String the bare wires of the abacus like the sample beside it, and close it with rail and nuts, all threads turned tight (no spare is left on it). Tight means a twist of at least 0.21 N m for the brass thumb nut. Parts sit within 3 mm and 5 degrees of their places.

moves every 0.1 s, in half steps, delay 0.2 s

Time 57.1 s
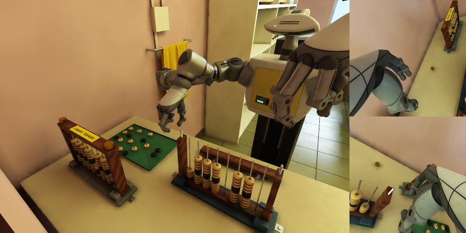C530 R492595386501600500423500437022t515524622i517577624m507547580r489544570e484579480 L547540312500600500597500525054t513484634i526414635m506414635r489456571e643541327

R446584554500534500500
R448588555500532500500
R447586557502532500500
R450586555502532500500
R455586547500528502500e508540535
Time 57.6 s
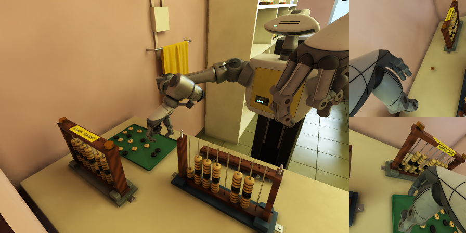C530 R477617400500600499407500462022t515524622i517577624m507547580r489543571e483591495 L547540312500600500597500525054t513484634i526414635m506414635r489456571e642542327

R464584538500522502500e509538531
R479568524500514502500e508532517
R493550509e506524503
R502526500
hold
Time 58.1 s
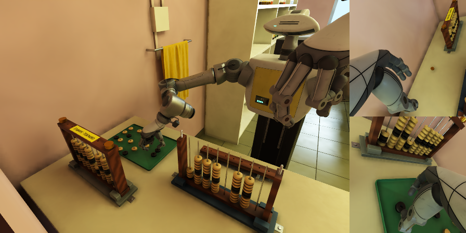C530 R466639411500600500401500483022t515524622i517577624m507547580r489543571e485600505 L547540312500600500597500525054t513484634i526414635m506414635r489456571e642542327

R502496500500500500500
R502496502
R502500502t500502500i500498500
R502516502t501505500i501495500
R502530502i501495500
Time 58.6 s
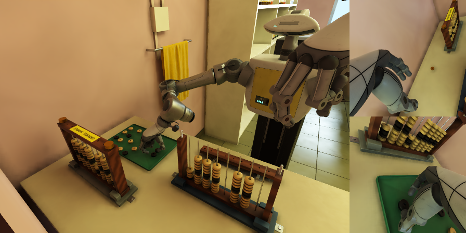C530 R466642411500600500401500484022t515524622i517577624m507547580r489543571e485602505 L547540312500600500597500525054t513484634i526414635m506414635r489456571e642542327

R502526502t501505500i501495500
Rt501505500i501495500
Rt501505500i500495500
Rt500501500i500499500
R502502502t500503499i500496498m500500498r500500498
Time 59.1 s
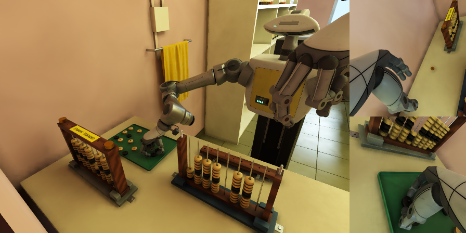C530 R466647412500600500401500484013t516530622i518571624m507547580r489543571e486604505 L547540312500600500597500525054t513484634i526414635m506414635r489456571e642542327

Rt500504498m500500496r500500497
Rt501506498i501494498r500500497
R502498502t500505499i501495499m500500497r500500497
R502486502t500505499m500500497r500500497
R504470500500498500500t500505499m500500497r500500497
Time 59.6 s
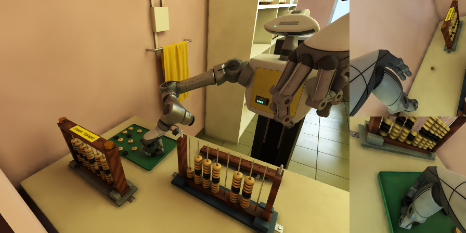C530 R466647412500600500401500484012t517531622i518570623m507547577r489543568e486604505 L547540312500600500597500525054t513484634i526414635m506414635r489456571e642542327

R511446491500494500500t500505499m500500497r500501497
R518426482500488500500t500505499m500500497
R529410471500482500500
R538404466500476500500t500505499m500501498r500501498e489452469
R543400460500472500500e490448463
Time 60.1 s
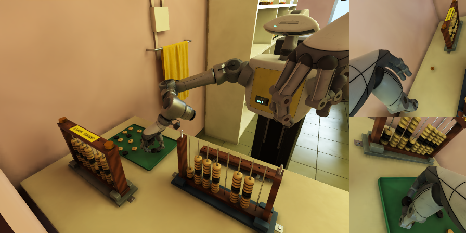C530 R468637410500600500402500480011t517531622i518570624m507547572r489544564e485600504 L547540312500600500597500525054t513484634i526414635m506414635r489456571e642542327

R543400460500472500500e492450461
R543402460500474498500e495454457
R543400460500474498500e497454453
R545404459500472500500e500454450
R547406455500470500500e502452448
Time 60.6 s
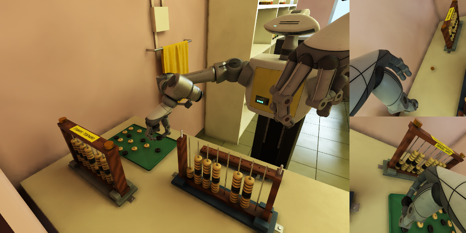C530 R479610399500600500410500456012t517531622i518570624m507548570r489545562e483585493 L547540312500600500597500525054t513484634i526414635m506414635r489456571e642541327

R550410451500470500500e504450444
R554416450498472500500e508442449
R554432450498474500500e509438457
R552448451498476500500e511452457
R545472461500482500500
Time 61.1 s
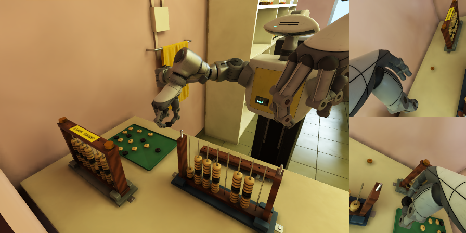C530 R490590388500600501423500436012t517531622i518570624m507548570r489545562e483574482 L547540312500600500597500526054t513484634i526414635m506414635r489456571e642542327

R534490467500486498500
R536502466498486498500
R540506462498484500500
R538514468498484500500
R527520477500486500500
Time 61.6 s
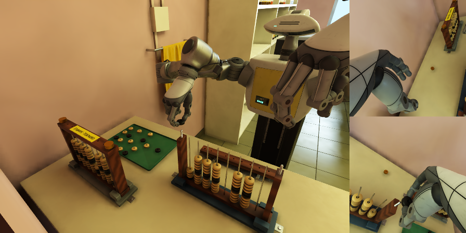C530 R501583377500600501434501425012t517531622i518570624m507548570r489545562e486568473 L547540312500600500597500525054t513484634i526414635m506414635r489456571e642542327

R513518491
R504506498
R502498502498500500500
hold
R502502502
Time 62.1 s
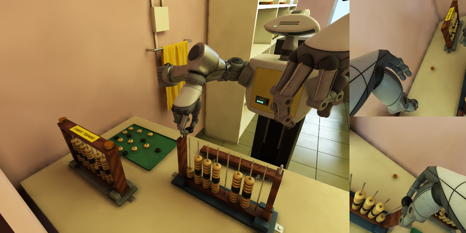C530 R506587371500600501441501419012t517531622i518570624m507548570r489545562e487570468 L548540312500600500597500525054t513484634i526414635m506414635r489456571e642542327

R500516502
R500528502
R500534502
R500530502
R500528504
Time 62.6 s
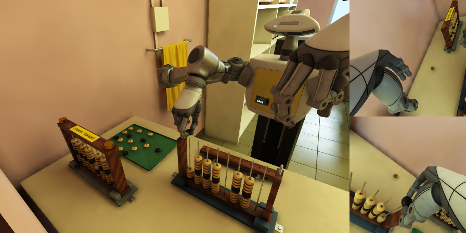C530 R506590371500600500441500419012t517531622i518570624m507548570r489545562e487572468 L548540312500600500597500525054t513484634i526414635m506414635r489456571e642542327

R502524504
R502512502
hold
hold
hold
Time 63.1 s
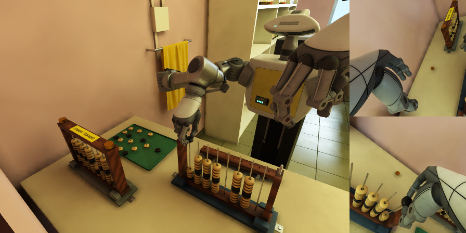C530 R506597371500600500442500419012t517531622i518570624m507548570r489545562e487576469 L548540312500600500597500525054t513484634i526414635m506414635r489456571e642542327

R502500502t500502499i500497499
Rt500501500i500499500
R500502502t500499500i500501500
hold
Rt500499500i500501500
R502496502t500499500i500501500
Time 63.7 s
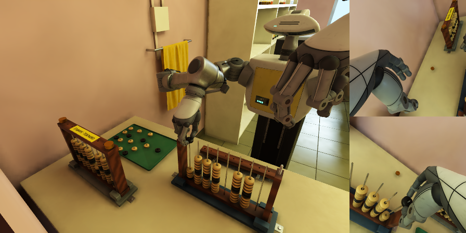C530 R506597371500600500441500419014t516530622i518571624m507548570r489545562e487577469 L548540312500600500597500525054t513484634i526414635m506414635r489456571e642542327

R502478504t499495500i499505500m500500501
R497460508t499494500i499505500m500499505r500499504
R474462521t499496500m500499507r500499506
R447478538m500500506r500499506
R426500554m500500505r500499505e482500570
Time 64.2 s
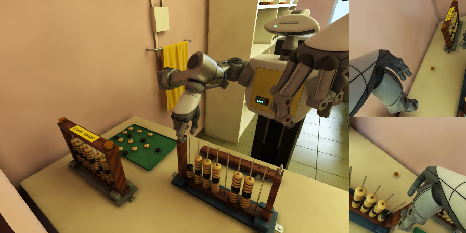C530 R505592372500600500441500419021t515525622i517576624m507547573r489544564e487575469 L548540312500600500597500525054t513484634i526414635m506414635r489456571e642542327

R419518561
R418532565r500500502
R422536566m500500501r500500501
R430544567
R440554568
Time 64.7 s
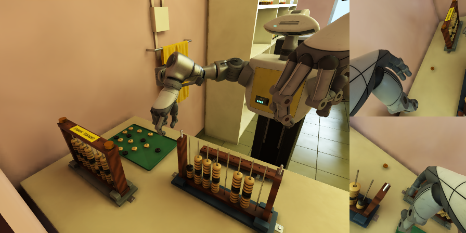C530 R486596386500600500442500419022t515524622i517577624m507547580r489543571e483575487 L547540312500600500597500525054t513484634i526414635m506414635r489456571e642542327

R452566567
R464572569
R477578566
R487582565
R493586562
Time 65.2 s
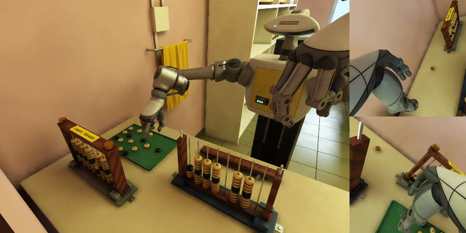C530 R473612403500600500442500419022t515524622i517577624m507547580r489543571e483583508 L547540312500600500597500525054t513484634i526414635m506414635r489456571e642542327

R495588560
R497586550e516524552
R498580538e514526536
R500562520
R501544508
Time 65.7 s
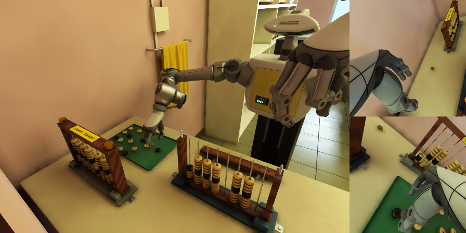C530 R471634417500600500441500419022t515524622i517577624m507547580r489543571e487590527 L547540313500600500597500525054t513484634i526414635m506414635r489456571e642542327

R502522502
hold
hold
hold
R502498500
hold
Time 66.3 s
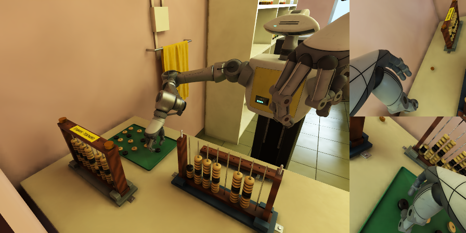C530 R470642419500600500441500419022t515524622i517577624m507547580r489543571e489595530 L547540312500600500597500525054t513484634i526414635m506414635r489456571e642542327

R502498498
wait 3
R502518500t501504500i501496500
R502534502t501505500i501494500
R502528502t501505500
Rt501505500i501494500
